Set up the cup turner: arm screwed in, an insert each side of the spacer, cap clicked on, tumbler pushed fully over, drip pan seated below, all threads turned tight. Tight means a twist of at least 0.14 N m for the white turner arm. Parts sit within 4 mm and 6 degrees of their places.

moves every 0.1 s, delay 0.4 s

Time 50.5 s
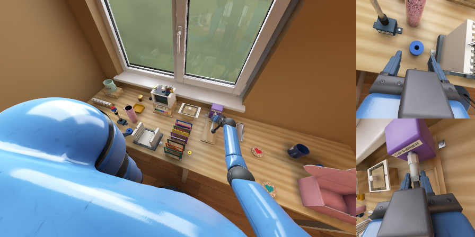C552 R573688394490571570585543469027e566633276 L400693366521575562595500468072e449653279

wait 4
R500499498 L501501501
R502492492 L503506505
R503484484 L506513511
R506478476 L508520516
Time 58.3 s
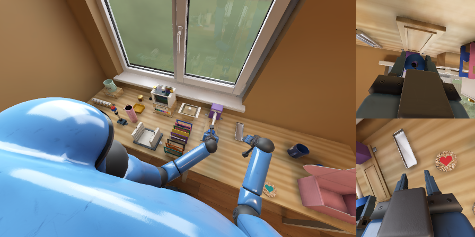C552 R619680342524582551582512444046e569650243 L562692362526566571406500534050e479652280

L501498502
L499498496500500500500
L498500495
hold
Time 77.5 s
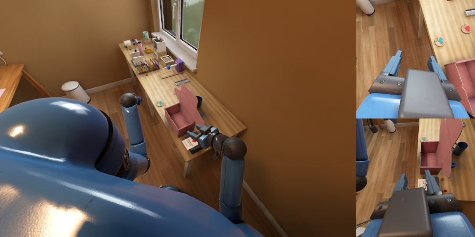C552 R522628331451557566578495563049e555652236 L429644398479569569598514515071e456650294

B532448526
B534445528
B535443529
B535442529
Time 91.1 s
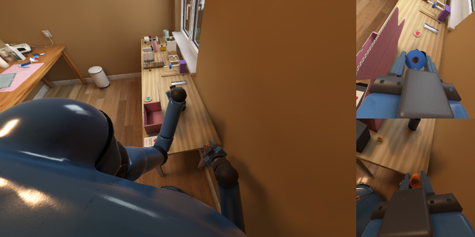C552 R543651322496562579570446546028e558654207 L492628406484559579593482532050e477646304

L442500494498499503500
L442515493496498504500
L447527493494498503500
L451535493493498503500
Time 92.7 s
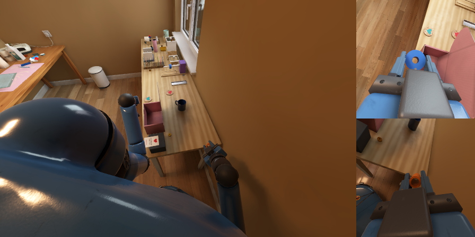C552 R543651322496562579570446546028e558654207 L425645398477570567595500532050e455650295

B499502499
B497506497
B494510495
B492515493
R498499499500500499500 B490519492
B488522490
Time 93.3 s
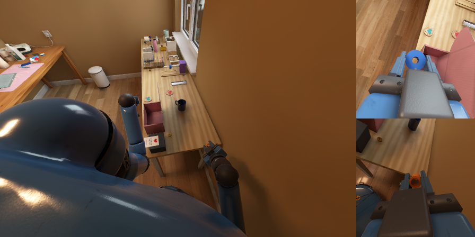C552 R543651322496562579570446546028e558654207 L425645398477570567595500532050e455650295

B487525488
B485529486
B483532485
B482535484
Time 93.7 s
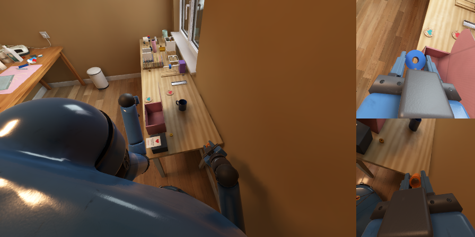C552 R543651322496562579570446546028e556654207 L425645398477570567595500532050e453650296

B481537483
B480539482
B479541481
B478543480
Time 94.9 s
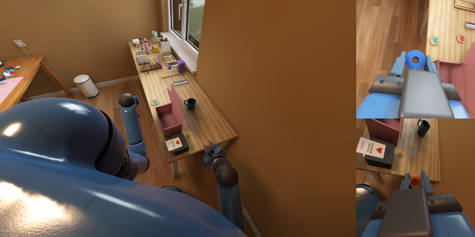C552 R543651322496562579570445546028e558654207 L425645398477570567595500532050e455650296

B481536483
B482534484
B484531485
B486527487
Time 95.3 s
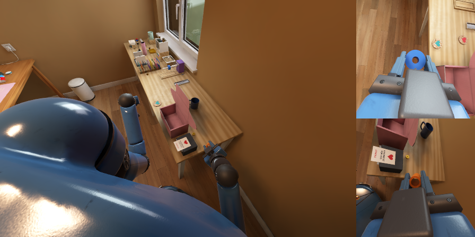C552 R543651321496562579570445546028e556654206 L425645398477570567595500532050e453650296

B487524489
B489521491
B491517492
B493512494
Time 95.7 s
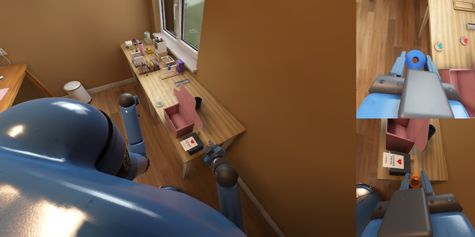C552 R543651322496562579570445546028e556654207 L425645398477570567595500532050e454650296

B495508496
B498504498
B500502499
B501503499
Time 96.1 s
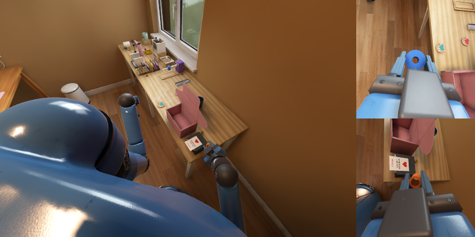C552 R543651322496562579570445546028e558654207 L425645398477570567595500532050e455650296

B501506498
B501509497
B502512497
B502515496
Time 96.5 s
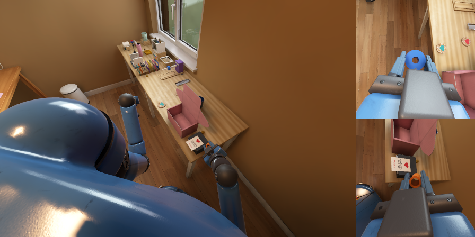C552 R543651322496562579570445546028e558654207 L425645398477570567595500532050e455650296

B503518495
B503521494
B504523493
B505526492
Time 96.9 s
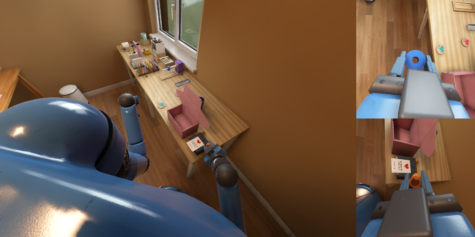C552 R543651322496562579570446546028e558654207 L425645398477570567595500532050e455650296

B505529491
B505531490
B506534490
B507537489
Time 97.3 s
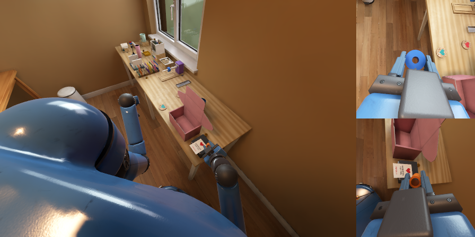C552 R543651322496562579570446546028e556654208 L425645398477570567595500532050e454650297

B507539488
B507541488
B508544487
B509546486
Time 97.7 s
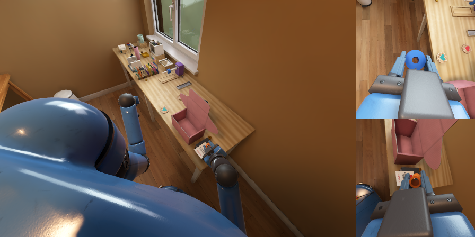C552 R543651322496562579570446546028e558654207 L425645398477570567595500532050e455650296

B509547485
B509550485
B509552485
B509554484
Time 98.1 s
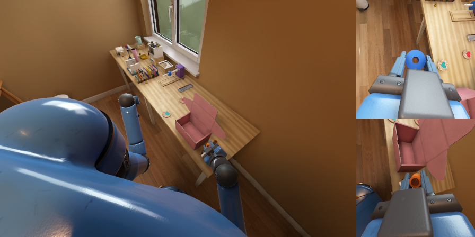C552 R543651322496562579570446546028e558654207 L425645398477570567595500532050e455650296

B510555483
B511557483
B511558483
B511560482
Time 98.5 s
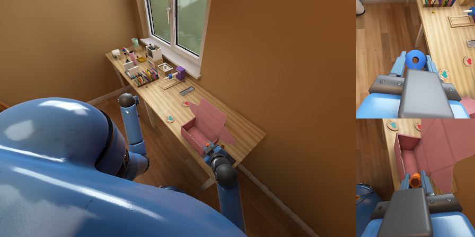C552 R543651322496562579570446546028e558654207 L425645398477570567595500532050e454650296

B511561481
B511562481
B512563481
B512564481
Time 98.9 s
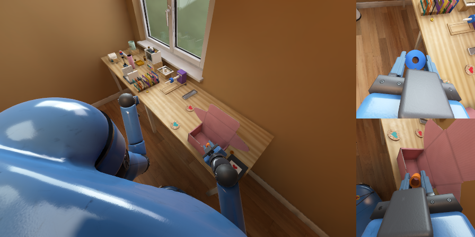C552 R543651322496562579570446546028e558654207 L425645398477570567595500532050e455650296

B512565481
B512565480
B512566480
B512566480
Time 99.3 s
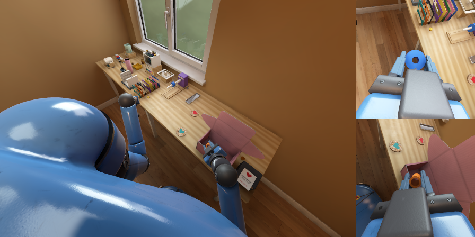C552 R543651322496562579570445546028e558654207 L425645398477570567595500532050e455650296

B512566480
B513566480
B513566480
B512566480
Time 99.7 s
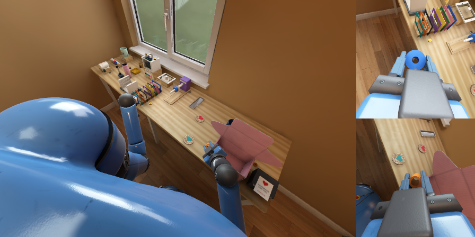C552 R543651322496562579570446546028e558654207 L425645398477570567595500532050e455650295

B512566480
B512566480
B512565481
B512564481
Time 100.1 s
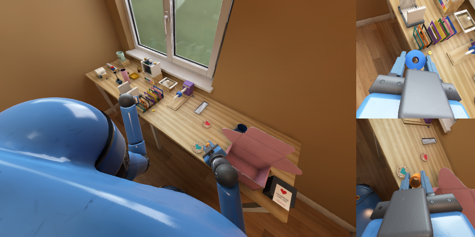C552 R543651322496562579570445546028e555654209 L425645398477570567595500532050e453650298

B512563481
B511562481
B511561482
B511560482
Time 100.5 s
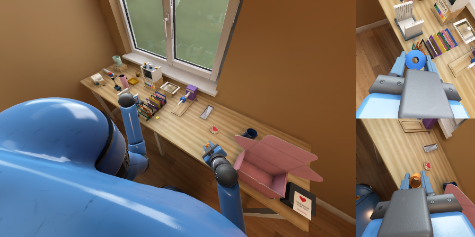C552 R543651322496562579570445546028e558654207 L425645398477570567595500532050e455650296

B511558482
B510557483
B510555483
B510554484
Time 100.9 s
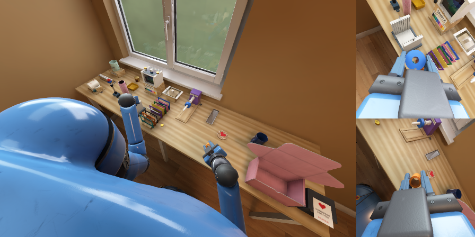C552 R543651322496562579570446546028e558654207 L425645398477570567595500532050e455650295

B510552484
B509550485
B508548485
B508546486
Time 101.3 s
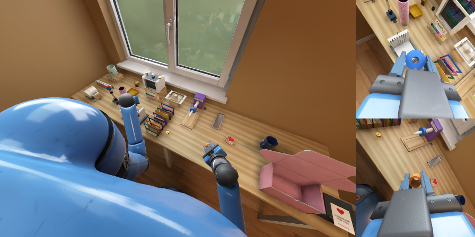C552 R543651322496562579570446546028e558654207 L425645398477570567595500532050e455650295

B508544487
B508541488
B507539488
L501499500 B506537489
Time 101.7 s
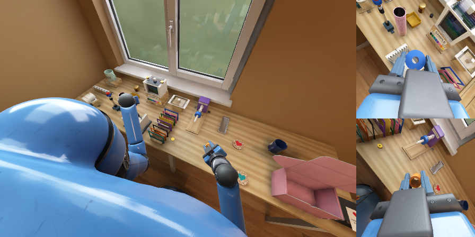C552 R543651321496562579570446546028e556654208 L425645398477571567595500532050e453650297

B506534490
B506531491
B505529491
B504526492
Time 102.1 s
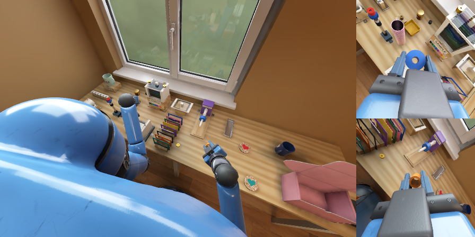C552 R543651322496562579570446546028e558654207 L425645398477570567595500532050e455650295

B504523493
B504520494
B503518495
B502515496
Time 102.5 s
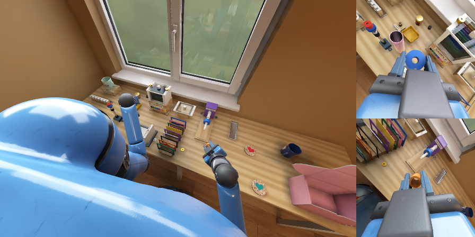C552 R543651322496562579570446546028e558654207 L425645398477570567595500532050e455650295

B502512496
B502509497
B501506498
hold
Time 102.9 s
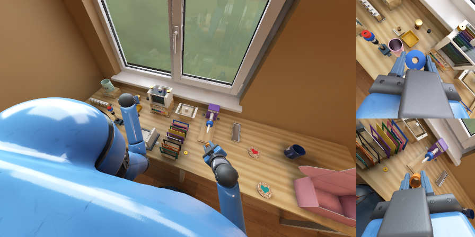C552 R543651322496562579570446546028e558654207 L425645398477570567595500532050e455650295

hold
R501500499500499499500 L503499499500501501500
R502504502501497493500 L512499499499507505500
R503509505501494485500 L523501499498514510500
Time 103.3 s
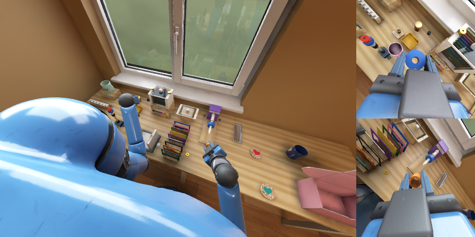C552 R543651321496562579570446546028e558654207 L425645398477571567595500532050e455650295

R504515508501489477500 L535502499497522516500
R506518510502486470500 L545502498496528521500
R507519510501485467500 L550502497496531523500
R507519510500485467500 L551502496497531524500
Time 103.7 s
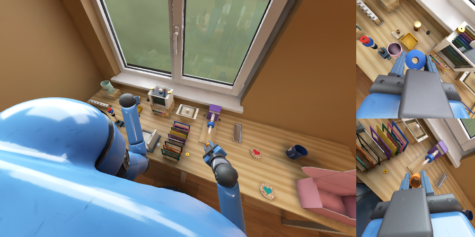C552 R544652322497561579566442547028e558654207 L427645398478570568596503528050e455650295

R507519511500485467500 L550502496497531524500
R506519510499484466500 L550501497497530524500
R505519510498485466500 L550502497498530525500
R506520511497485467500 L550503496499530525500
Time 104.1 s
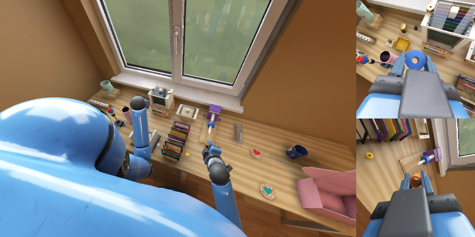C552 R546658325506559580533423555028e559654206 L443646397483569571596529495050e460652290

R506520511496485467500 L549503495500530525500
R506519510495486466500 L549502495500530525500
R506518509495486466500 L549502496501530525500
R507518508495486466500 L550501496502530525500
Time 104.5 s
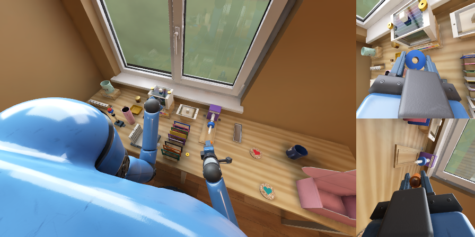C552 R548667330516554582477421557028e559654207 L465647396492567574566559454050e464653287

R507519510494487466500 L550502495502529526500
R506519514492489467500 L549502494503529526500
R504518521490492468500 L549502494504529525500
R502516527490494470500 L547501495505528524500
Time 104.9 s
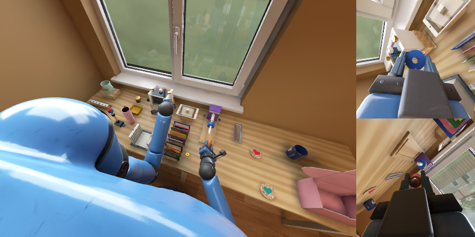C552 R551676335525549584430449550028e558654210 L487648394500566575512575435050e467653286

R502509525493497480500 L537502496504522519500
R503504518496499491500 L526501497502515512500
R503501511498500496500 L513499498501508506500
R502499506 L504499498501503502500
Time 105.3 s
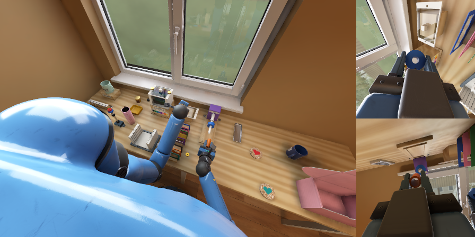C552 R554685343535542584407504537028e556654217 L512649391509564576448568449050e472652287

hold
L499500500
hold
hold
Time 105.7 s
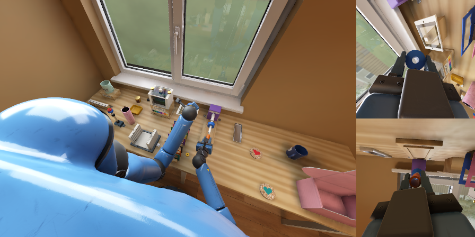C552 R555688350541541582409525533028e553654227 L524650390514563576425557467050e475651288

hold
hold
hold
hold
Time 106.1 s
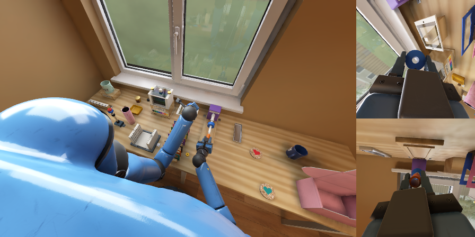C552 R555688352541541581409526533028e553654228 L525650390514563576424556468050e475651288

hold
R499499500
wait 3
R503500505
R505500510499499500500
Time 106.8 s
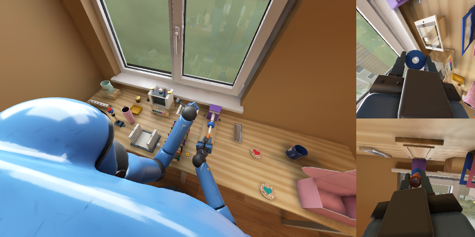C552 R555688352541541581409526533028e553654228 L525650390514563576424556468050e475651288

R505500511
R504500509
R503499508
R503499507
R502500504
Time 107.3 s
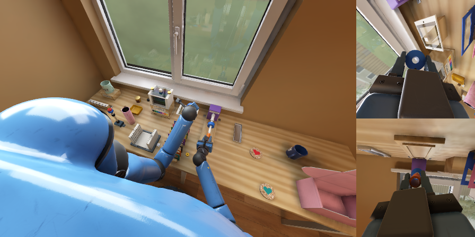C552 R556688353541541582409526533028e553653230 L525650390514563576424556468050e475651288

hold
hold
R503499510
R507500521
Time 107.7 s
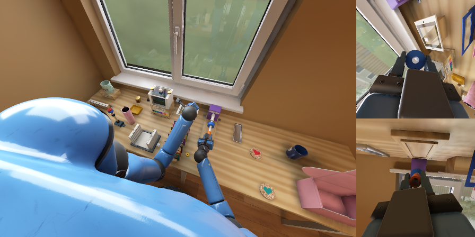C552 R558688358540542581409526532028e552653233 L525650390514563576424556468050e475651288

R510500527
R510500528
R509500524
R507499519
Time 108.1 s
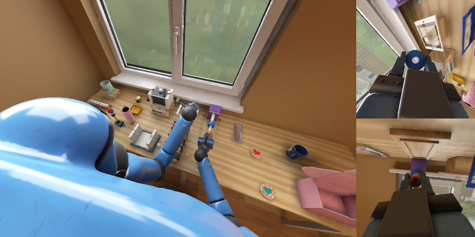C552 R558688360540541582409526532028e552653235 L525650390514563576424556468050e475651288

R505499514
R504499510500500500517
R502500505
hold
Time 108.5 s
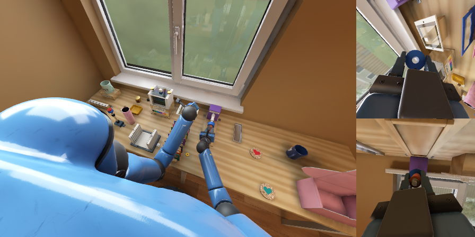C552 R563688371541541581409526532028e551650246 L525650390514563576424556468050e475651288

hold
hold
hold
hold
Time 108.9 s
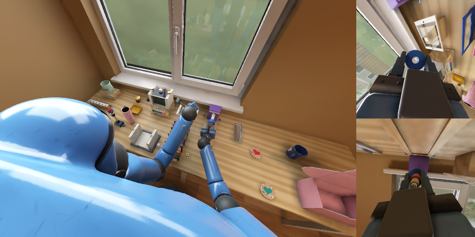C552 R565688376541541581409526532028e551648251 L525650390514563576424556468050e475651288

hold
R496492493
R491483486
R489477480501502503500
R492475477503505507500
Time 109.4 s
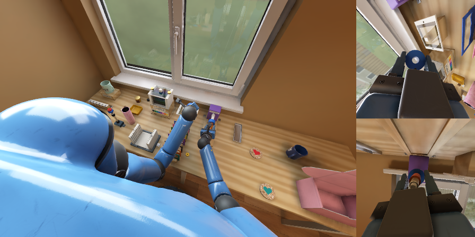C552 R564688376541542581409526532045e551648251 L525650390514563576424556468050e475651288

R503481478507511515500
R514488480510517523500
R523494482512520527500 L500500500
R528497482512521527500 L501501499
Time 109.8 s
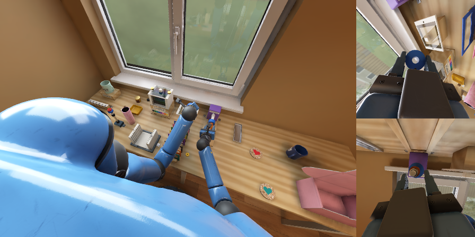C552 R561682371541542581409524533045e551650245 L525650390514563576424556468050e475651288

R533501480512522526500 L504506492500503503500
R536502478512524525500 L508513484501507506500
R537504477512524524500 L513521474503511510500
R536504478512524524500 L518528466503515513500
